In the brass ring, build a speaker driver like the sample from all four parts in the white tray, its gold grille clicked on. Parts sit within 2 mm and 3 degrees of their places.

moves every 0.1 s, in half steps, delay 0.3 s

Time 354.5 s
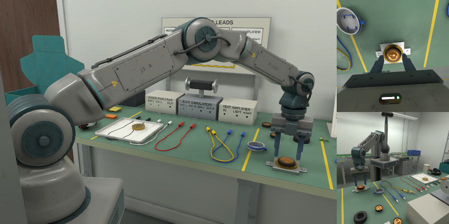C517 R592597446500600500590500457052e515508416

R411484556
R411490556e439458531
R411494556
R411496556
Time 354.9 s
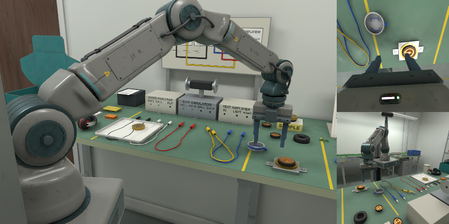C517 R578590456500600500590500457069e506497420

R411498556
R412500557
R411500559
R410500558
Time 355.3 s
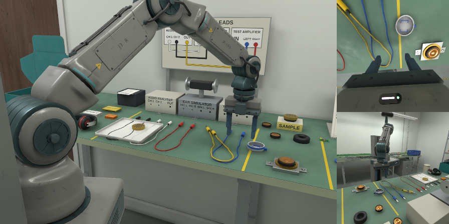C517 R559589468500600500590500457069e493489427

R411500556
R411500556
R411500556502500501500
R411500559
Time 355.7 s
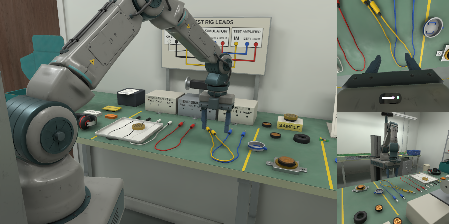C517 R539589481500600500590499457069e482485432

R411500556
R411500556
R411500556
R412500557
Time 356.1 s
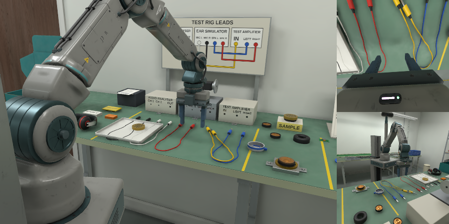C517 R520589494500600500590500457069e472483436

R412500557
R411500559
R411504556
R411508556
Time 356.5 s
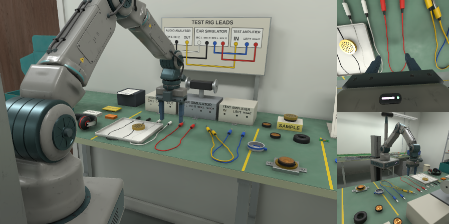C517 R501589506500600500590500457069e462484441

R412512557
R416518555
R431530545
R451538531
